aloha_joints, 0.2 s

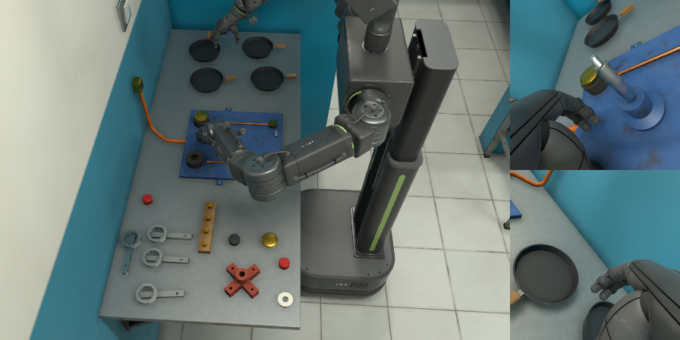R joints 108 82 -122 105 81 -38 12, 502 -394 117, 0 0 -100, 97 26 0, 68, tips 13 -1 105, 20 80 105, 5 80 105, -8 34 55, -18 33 50. L joints 89 38 -112 101 78 -31 9, 511 55 59, 1 0 -100, -50 87 -1, 62, tips 13 -2 105, 20 -77 105, 5 -77 105, -9 -33 56, -19 -34 49. Torso joints 716. Base. Camera 321 1041 1279, 3 -59 -81, -100 -5 0
[1.551, 0.662, -1.955, 1.770, 1.358, -0.534, 0.159, 0.77, 0.013, -0.002, 0.105, 0.020, -0.077, 0.105, 0.005, -0.077, 0.105, -0.009, -0.033, 0.056, -0.019, -0.034, 0.049, 1.877, 1.438, -2.128, 1.837, 1.414, -0.671, 0.206, 0.84, 0.013, -0.001, 0.105, 0.020, 0.080, 0.105, 0.005, 0.080, 0.105, -0.008, 0.034, 0.055, -0.018, 0.033, 0.050, 0.716, 0.000, 0.000, 0.000]

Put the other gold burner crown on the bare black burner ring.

[1.570, 0.859, -2.000, 1.904, 1.382, -0.517, 0.056, 0.77, 0.013, -0.002, 0.105, 0.020, -0.077, 0.105, 0.005, -0.077, 0.105, -0.009, -0.033, 0.056, -0.018, -0.034, 0.049, 1.874, 1.437, -2.130, 1.835, 1.411, -0.666, 0.208, 0.84, 0.013, -0.001, 0.104, 0.020, 0.080, 0.105, 0.005, 0.079, 0.105, -0.008, 0.034, 0.055, -0.017, 0.033, 0.051, 0.718, 0.000, 0.000, 0.000]
